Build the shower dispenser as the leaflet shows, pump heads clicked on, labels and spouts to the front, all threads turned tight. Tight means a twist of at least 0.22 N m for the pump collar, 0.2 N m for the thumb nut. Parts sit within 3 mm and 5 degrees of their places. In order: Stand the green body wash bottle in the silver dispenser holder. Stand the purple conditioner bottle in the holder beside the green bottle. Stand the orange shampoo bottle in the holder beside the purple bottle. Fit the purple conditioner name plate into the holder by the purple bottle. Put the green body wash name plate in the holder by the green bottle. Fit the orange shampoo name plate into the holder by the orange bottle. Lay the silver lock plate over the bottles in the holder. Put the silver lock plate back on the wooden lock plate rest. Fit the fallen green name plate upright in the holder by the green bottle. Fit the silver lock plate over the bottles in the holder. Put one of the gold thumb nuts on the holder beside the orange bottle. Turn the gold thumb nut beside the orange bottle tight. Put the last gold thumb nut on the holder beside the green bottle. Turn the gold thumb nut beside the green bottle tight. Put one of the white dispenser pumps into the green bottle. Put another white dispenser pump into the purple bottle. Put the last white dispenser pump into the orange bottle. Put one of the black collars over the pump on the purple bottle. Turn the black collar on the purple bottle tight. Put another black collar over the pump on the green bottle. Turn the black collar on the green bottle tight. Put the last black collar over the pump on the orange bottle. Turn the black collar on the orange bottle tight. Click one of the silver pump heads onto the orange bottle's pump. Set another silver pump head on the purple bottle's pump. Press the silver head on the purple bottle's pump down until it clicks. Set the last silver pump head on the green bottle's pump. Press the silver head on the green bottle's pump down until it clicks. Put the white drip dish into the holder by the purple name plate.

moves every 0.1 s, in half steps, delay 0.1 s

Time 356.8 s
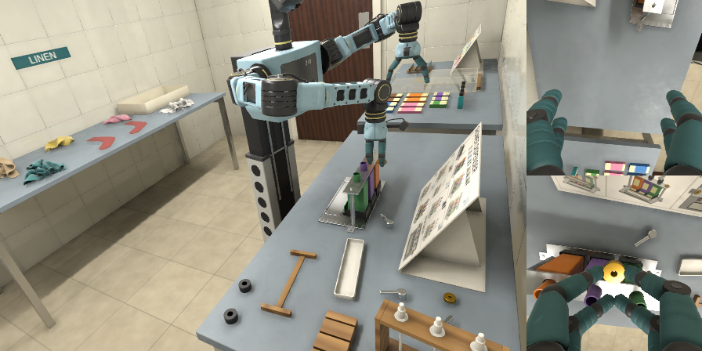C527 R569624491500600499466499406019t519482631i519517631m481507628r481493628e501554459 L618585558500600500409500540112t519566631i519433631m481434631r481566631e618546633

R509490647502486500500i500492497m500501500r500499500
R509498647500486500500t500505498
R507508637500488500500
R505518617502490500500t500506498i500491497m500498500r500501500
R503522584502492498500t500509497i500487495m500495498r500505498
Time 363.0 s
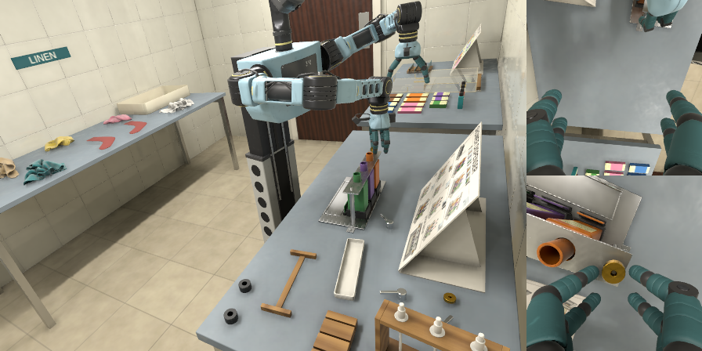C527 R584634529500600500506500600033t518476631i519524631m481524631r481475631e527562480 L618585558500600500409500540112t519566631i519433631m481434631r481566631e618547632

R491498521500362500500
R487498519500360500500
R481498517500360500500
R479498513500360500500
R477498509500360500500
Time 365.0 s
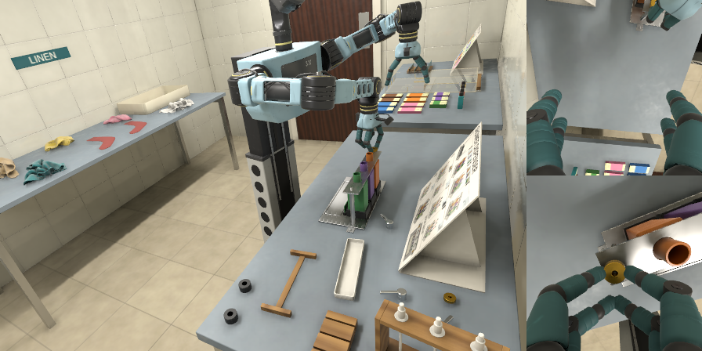C527 R577634533499600500417499444017t518484629i519517630m481505626r481495625e526561478 L618585558500600500409500540112t519566631i519433631m481434631r481566631e618547632

R518498505500640498500t500526487i500460474r500526482e513496515
R518498501500642500500i500460475m500475483r500525483e511496515
R518496495500642500500t500525487i500461475e505498508
R517496491500642500500t501525488i500462477m500476484r500524484
R515498489498642500500t501524489i500463478m500477485r500523485
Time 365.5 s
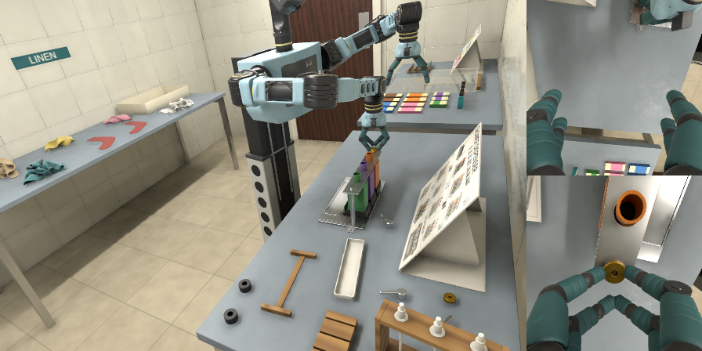C527 R581634534499600500408499538017t518484630i519517630m481505626r481495626e528561480 L618585558500600500409500540112t519566631i519433631m481434631r481566631e618547632

R513498485498642500500i500464479m500478486
R509498483498640500500t500523489m500479486r500521486
R505498480500640498500t500518493i500473487m500484491r500516491
R499498478500640498500t500506498i500490497m500494497r500506497
R497498480500634500500t500499500i500501500m500501500r500499500
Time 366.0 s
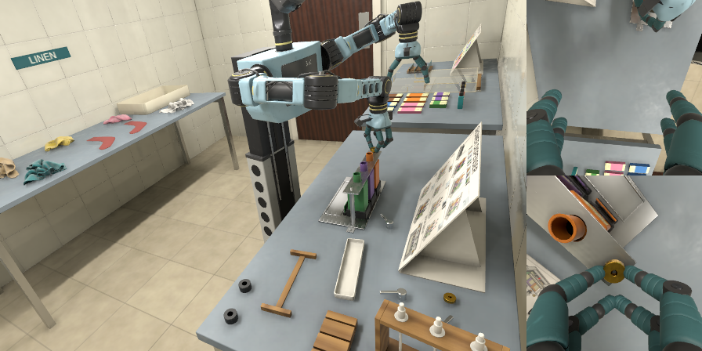C527 R584634530500600500481500598018t519483630i519517630m481506626r481495626e528562481 L618585558500600500409500540112t519566631i519433631m481434631r481566631e618547632

R495498486500598500500t500497500i500503500m500503500r500497500
R497498492500556500500t500496500i500504500m500504500r500495500
Rt500494500i500506500m500511502r500488502
Rt500493500m500513503r500486503
Rt500498500i500502500m500512503r500488503
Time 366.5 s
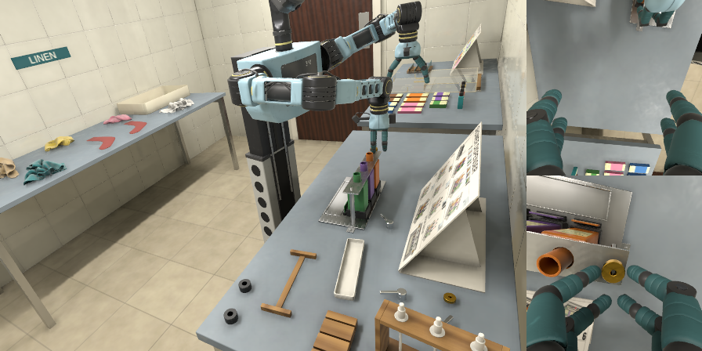C527 R584633528500600500533500595031t519476630i519523631m481513628r481487628e527562479 L618585558500600500409500540112t519566631i519433631m481434631r481566631e618547632

Rm500508502r500492502
R498500504500476500500t500502501
R497500510500434500500m500503501r500497501
R497498518500396500500
R495498522500374500500
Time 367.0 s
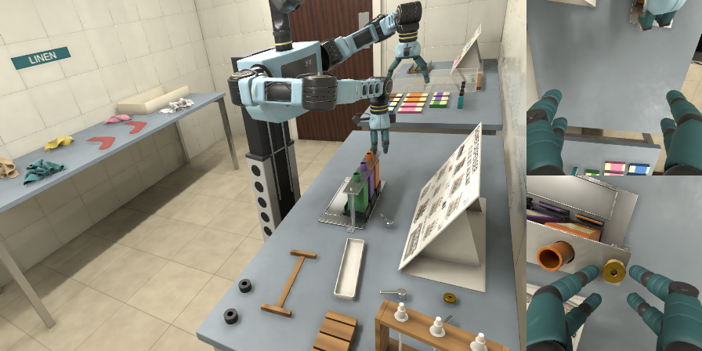C527 R584634529500600500514500599032t519476631i519524631m481524631r481476631e527562479 L618585558500600500409500540112t519566631i519433631m481434631r481566631e618547632

R493498522500364500500
R489498521500360500500
R485498517500358498500
R481500515500358498500
R479500511500360500500
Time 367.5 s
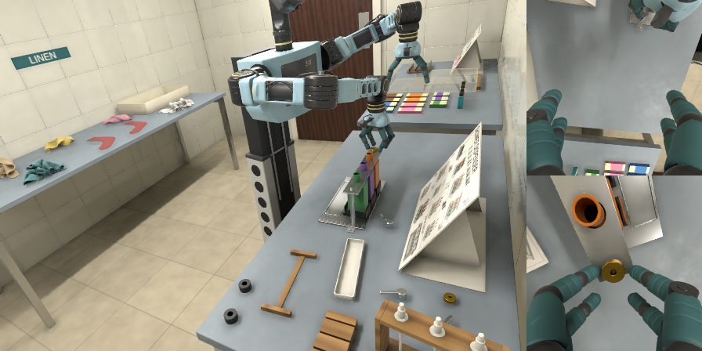C527 R582633533500600500428500569032t519476631i519524631m481524631r481476631e528562481 L618585558500600500409500540112t519566631i519433631m481434631r481566631e618547632

R475500508500360500500
R476498504500360500500
R474498500500360500500
R476498494500358500500
R477500490500358500500
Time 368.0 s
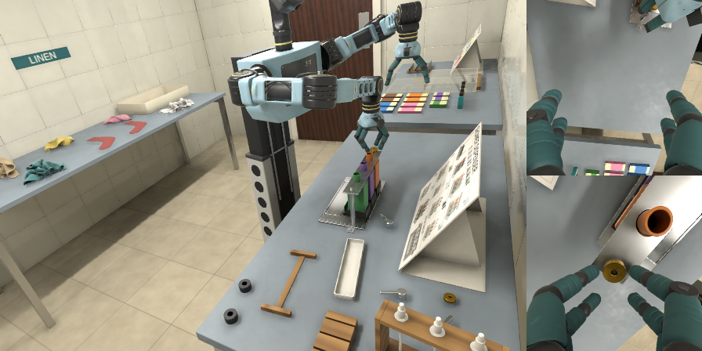C527 R578633534500600500402500478032t519476631i519524631m481524631r481476631e527561479 L618585558500600500409500540112t519566631i519433631m481434631r481566631e618547632

R479500487500358500500t500506499i500496500m500496500r500504500
R481500483500360500500
R485498485500384500500t500505500i500496500m500496500r500505500
R491498489500424500500t500504500i500496500m500496500r500504500
R496498500500486500500t500499500i500496500m500496500r500504500
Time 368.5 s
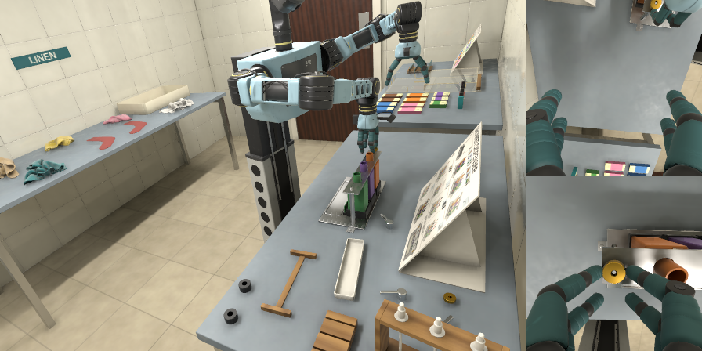C527 R575633531500600500458500409024t519481631i519520631m481520631r481480631e525561476 L618585558500600500409500540112t519566631i519433631m481434631r481566631e618547632

R501500508500552500500t500501500i500499500m500499500r500501500
R505500514500600500500t500514494i500480492m500481492r500519492
R511500517500626500500t499527487i500463479m500465479r500535479
R515500513500636500500t499532480i500456467m500460469r500541469
R515498511500640500500t500528484i500459472m500473480r500527480e515496517
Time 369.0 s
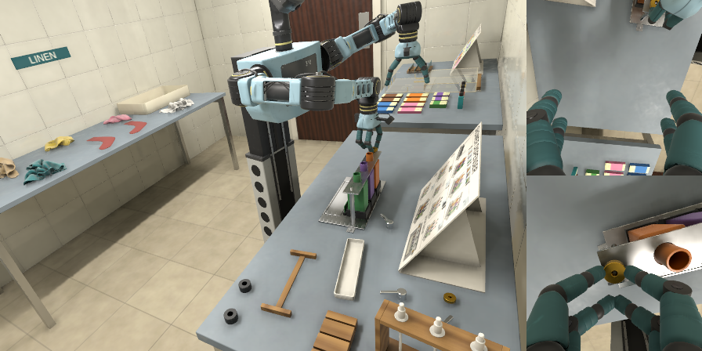C527 R576634533500600500423500436017t518484630i519517630m481505626r481495626e526561477 L618585558500600500409500540112t519566631i519433631m481434631r481566631e618547632

R518498507500642498500t501527486i500460474m500475483r500526482e511498515
R518498503500642498500t501526487i500461475r500525483
R518498499500642498500t500525487i500462476m500476484r500524484
R516498493500642500500t500525488i500463477m500477485r500523485
R517498489500642500500t500524489i500464479m500478486r500522486
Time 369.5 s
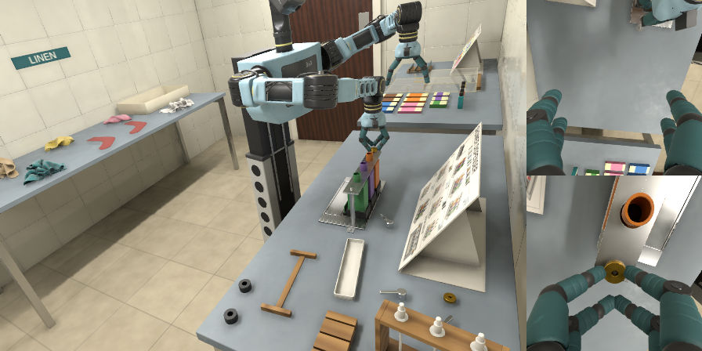C527 R581634534500600500404500529017t519484630i519517630m481505626r481495626e528561480 L618585558500600500409500540112t519566631i519433631m481434631r481566631e618547632

R513498487500640500500t500523490i500465480m500479487r500521487
R511498485498640500500t500522490i500466481m500480488r500519488
R507498480500642500500t500521491i500468483m500482490r500518489
R503498480500642500500t500511496i500483493m500491495r500509495
R499498478500642498500t500501500i500501500m500500499r500501500
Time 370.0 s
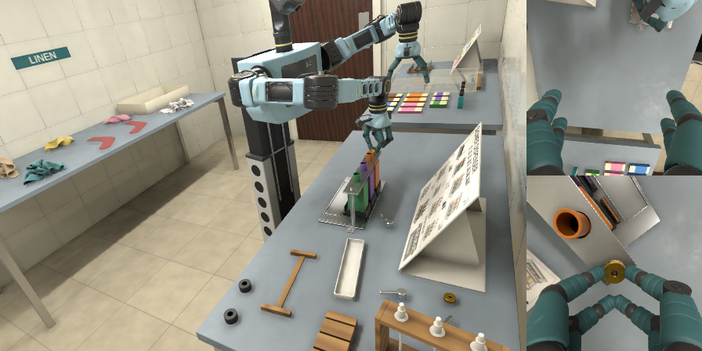C527 R584634530500600500471500596017t518484630i519517630m481506626r481495626e528562481 L618585558500600500409500540112t519566631i519433631m481434631r481566631e618548632

R497498482498618500500t500498500i500502500m500502500r500498500
R497498490500576500500t500496500i500504500m500503500r500496500
Rt500494500i500506500m500509502r500489502
Rt500493500i500506500m500512503r500487503
Rt500497500i500503500m500512503r500487503
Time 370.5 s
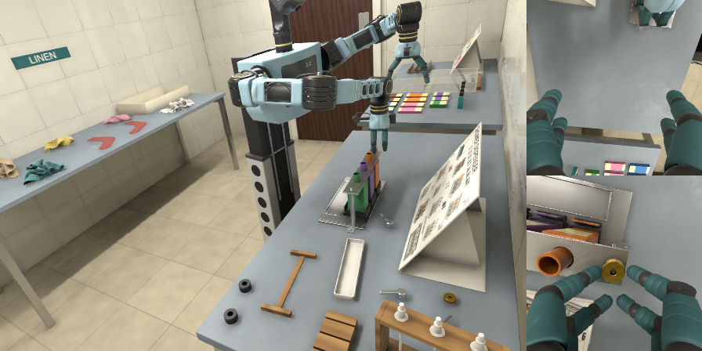C527 R584634528500600500532500595029t518478631i519523631m481512628r481488628e527562479 L618585558500600500409500540112t519566631i519433631m481434631r481566631e618548632

R496500498m500509502r500491502
R496500500498492500500
R498500506498456500500m500504501r500497501
R499498514500414500500r500498501
R497498520500382500500
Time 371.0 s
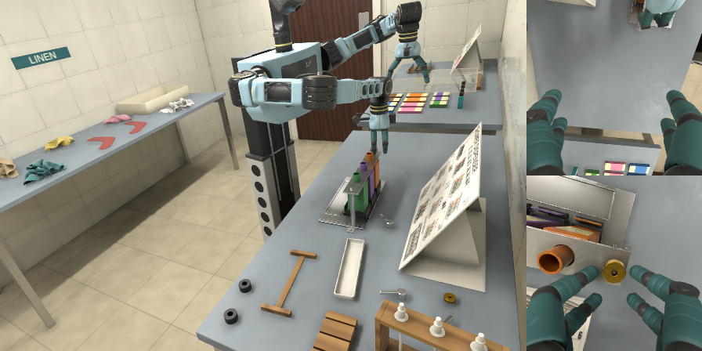C527 R584634528500600500521500598033t518476631i519525631m481523630r481477631e527562479 L618585558500600500409500540112t519566631i519433631m481434631r481566631e618548632

R495498522500366500500
R489500521500362498500
R485500519500360500500
R483500517500360500500
R481498513500360500500
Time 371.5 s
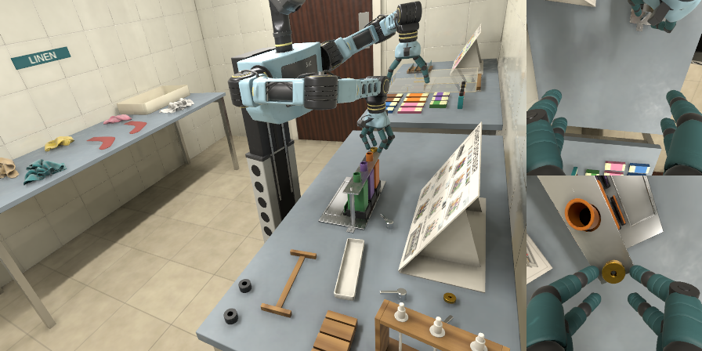C527 R582634532500600500435500576033t518476631i519525631m481524631r481476631e528562481 L618585558500600500409500540112t519566631i519433631m481434631r481566631e618547632

R477498511500360500500
R476498506500358500500
R474500500500358500500
R476500496500358500500
R476500492500360500500
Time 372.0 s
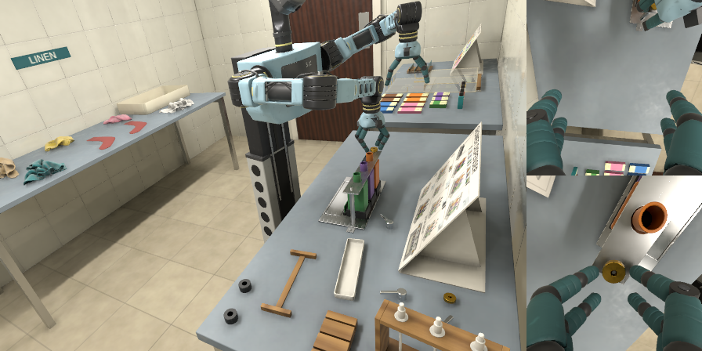C527 R578634534500600500401500487033t518476631i519525631m481524631r481476631e527562480 L618585558500600500409500540112t519566631i519433631m481434631r481566631e618547632

R479498489500360500500t500504500i500496500m500496500r500505500
R481498485500360500500
R483498483500366500500t500504500i500496500m500496500r500505500
R487500487500402500500t500504500i500496500m500496500r500505500e493490490
R492500494500452500500t500504500i500496500m500496500
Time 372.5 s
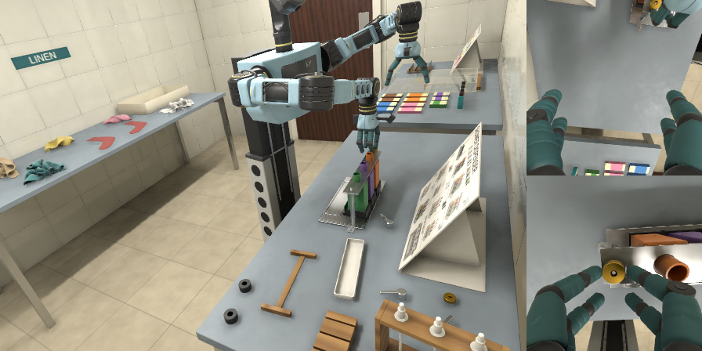C527 R575634531500600500453500412025t518480631i519521631m481520631r481481631e525561476 L618585558500600500409500540112t519566631i519433631m481434631r481566631e618548632

R500500504500520500500t500499500i500496500m500496500
R503500512500578500500t500506498i500491497m500492497r500509496
R509498515500616500500t500519492i500473487m500474487r500528486
R513498515500634500500t500530484i500459472m500461473r500540471
R515498513500640500500t500531481i500457468m500466473r500534472
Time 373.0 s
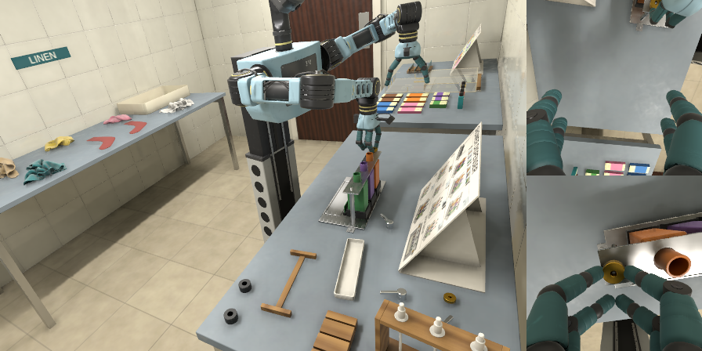C527 R576634532500600500429500429018t518483630i519517630m481506626r481496626e526560477 L618585558500600500409500540112t519566631i519433631m481434631r481566631e618547632

R517498509500640498500t500529484i500458471m500470478r500529477
R518498505500640498500t500527486i500460473m500472480r500527480
R518498499500642498500t500526487i500461474m500473481r500526481
R518498495500642500500i500462476m500474482r500526482
R519498491500642500500t501525488m500475483r500525483
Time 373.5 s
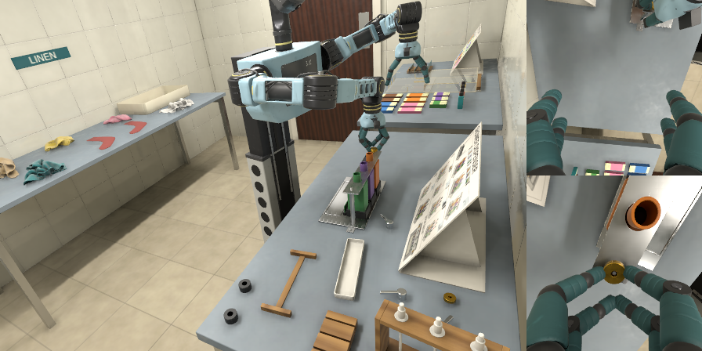C527 R580634534500600500402500519017t518484629i519517630m481506626r481496626e528561480 L618585558500600500409500540112t519566631i519433631m481434631r481566631e618547632

R515498487500640500500i500463477r500524483
R513498485498640498500t500524489i500464478m500476484r500524484
R509498481498642498500t500523489i500465479m500477485r500523484
R505498478498642500500t500518493i500472486m500482490r500517489
R501498478500642500500t500506498i500490497m500494497r500506497
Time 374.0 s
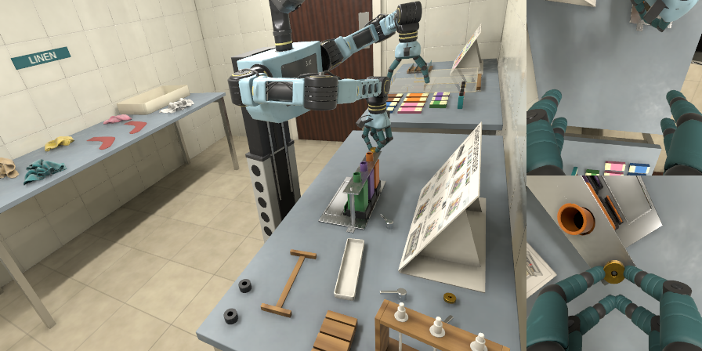C527 R583634531500600500462500592017t519483630i519517630m481506627r481496626e528562481 L618585558500600500409500540112t519566631i519433631m481434631r481566631e618547632

R497498478500634500500t500499500i500501500m500501500r500499500
R497498484500598498500t500497500i500503500m500503500r500497500
R497498492t500495500i500504500m500504500r500495500
Rt500493500i500505500m500511502r500487502
Rt500495501i500505500m500512503r500486504
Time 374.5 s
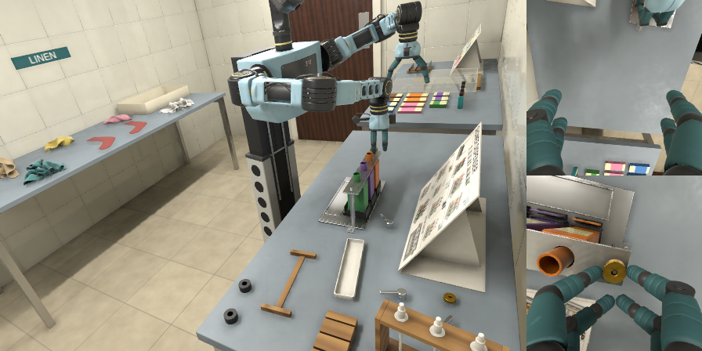C527 R584634528500600500532500595027t519479630i519521631m481510627r481492627e527562479 L618585558500600500409500540112t519566631i519433631m481434631r481566631e618547632

R496498500500502500500t500499501i500502500m500511503r500487503
Rt500500501m500507502r500492502
Rm500505501r500495501
R498500504500476500500m500503501
R499500512500434500500
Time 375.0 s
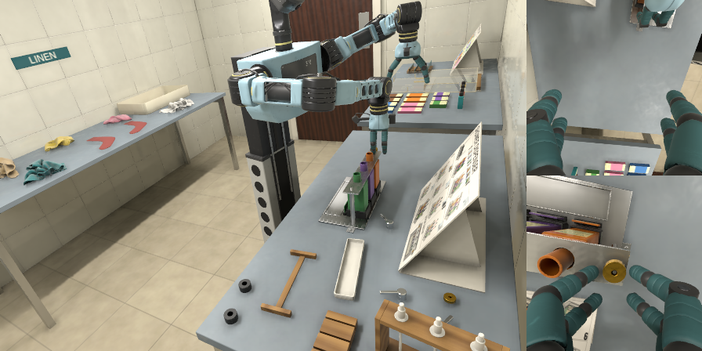C527 R584634528500600500533500595033t519475631i519525631m481523631r481477631e527562479 L618585558500600500409500540112t519566631i519433631m481434631r481566631e618547632

R499500518500396500500
R497498522500372500500
R493498522500364500500
R489498521500360500500
R483498517500360500500
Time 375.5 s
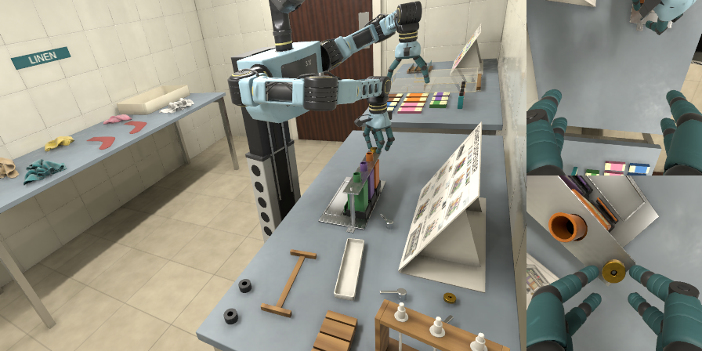C527 R583634531500600500460500592033t519475631i519524631m481524631r481476631e528562480 L618585558500600500409500540112t519566631i519433631m481434631r481566631e618547632

R481498515500358500500
R479498511500360500500
R475500508500360500500
R476500504500360500500
R474500500500358500500
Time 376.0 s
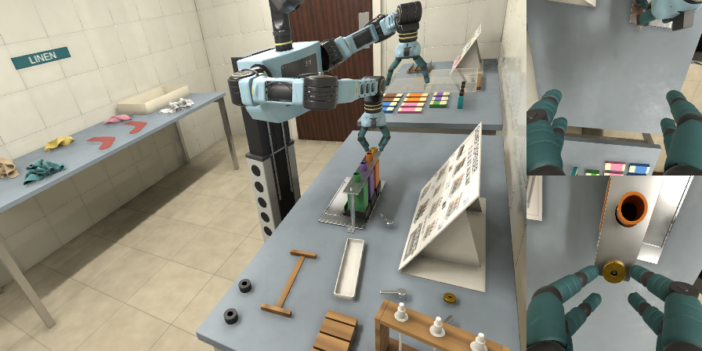C527 R580634534500600500402500517033t519475631i519524631m481524631r481476631e528562480 L618585558500600500409500540112t519566631i519433631m481434631r481566631e618547632

R474498494500358500500
R477498490500358500500
R479500487500360500500t500505500i500496500m500495500r500504500
R481500485500360500500
R485500485500382500500t500505500i500496500m500495500r500504500
